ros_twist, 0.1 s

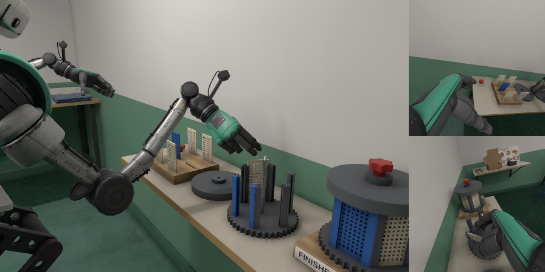R 575 -425 167, 60 -38 -70, -55 -83 -2, 19, tips 15 30 125, 23 64 126, 6 64 125, -10 42 60, -22 40 55. L 473 242 262, -2 -76 -64, -100 0 2, 96, tips 15 12 123, 21 -106 124, 4 -106 125, -13 -107 122, -28 -104 102. Base. Camera -35 -868 413, 67 69 -28, 71 -70 -1

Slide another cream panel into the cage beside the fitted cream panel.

right_twist: {linear: {x: -0.028, y: 0.136, z: -0.006}, angular: {x: -0.03, y: 0.01, z: 0.99}}
right_gripper: {position: 0.022}
right_thumb: {thumb_x: 0.000, thumb_y: 0.000, thumb_z: 0.000}
right_index: {index_x: 0.000, index_y: 0.000, index_z: 0.000}
right_middle: {middle_x: 0.000, middle_y: 0.000, middle_z: 0.000}
right_ring: {ring_x: 0.000, ring_y: 0.009, ring_z: -0.001}
right_little: {little_x: 0.000, little_y: 0.000, little_z: 0.000}
left_twist: {linear: {x: 0.000, y: 0.000, z: 0.000}, angular: {x: 0.00, y: 0.00, z: 0.00}}
left_gripper: {position: 0.096}
left_thumb: {thumb_x: 0.000, thumb_y: 0.000, thumb_z: 0.000}
left_index: {index_x: 0.000, index_y: 0.000, index_z: 0.000}
left_middle: {middle_x: 0.000, middle_y: 0.000, middle_z: 0.000}
left_ring: {ring_x: 0.000, ring_y: 0.000, ring_z: 0.000}
left_little: {little_x: 0.000, little_y: 0.000, little_z: 0.000}
cmd_vel: {linear: {x: 0.000, y: 0.000}, angular: {z: 0.00}}
